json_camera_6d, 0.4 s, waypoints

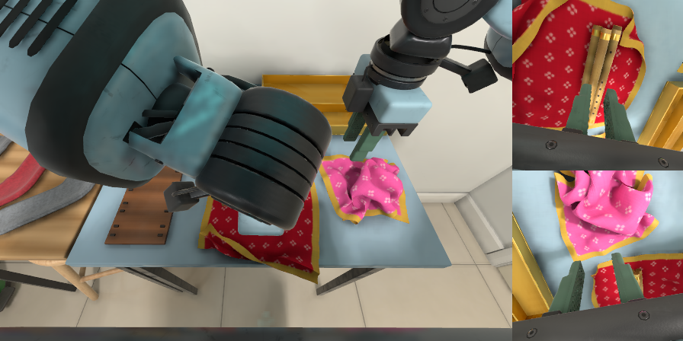R 164 -44 355, -1 59 81, 0 81 -59, 34. L 7 36 346, 1 20 98, 2 -98 20, 17. Base. Head 0 54. Camera 364, 0 -58 -81
{"right": {"position": [0.164, -0.044, 0.355], "rotation": [1.000, 0.006, 0.011, 0.001, 0.809, -0.587], "gripper": 0.034}, "left": {"position": [0.007, 0.036, 0.346], "rotation": [-1.000, -0.018, 0.010, 0.020, -0.980, 0.200], "gripper": 0.017}, "base": [0.000, 0.000, 0.000], "head": [0.002, 0.950]}

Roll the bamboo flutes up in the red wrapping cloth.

{"right": {"position": [0.163, -0.043, 0.355], "rotation": [1.000, 0.006, 0.006, -0.001, 0.808, -0.589], "gripper": 0.034}, "left": {"position": [-0.054, 0.015, 0.342], "rotation": [-1.000, -0.005, 0.003, 0.006, -0.918, 0.396], "gripper": 0.024}, "base": [0.000, 0.000, 0.000], "head": [0.001, 0.950]}
